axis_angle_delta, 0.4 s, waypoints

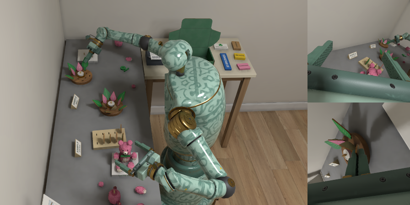R 664 -456 64, 48 56 -67, -18 -68 -71, 2. L 329 424 291, 80 -59 -8, -59 -81 5, 110. Base. Camera 276 1243 1363, -3 -72 -69, -100 -3 7

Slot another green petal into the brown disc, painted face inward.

right position: -0.6 0.3 -0.5; rotation: -0.22 -0.68 -0.70 8.8; gripper: 0.0
base: 0.0 0.0 0.0
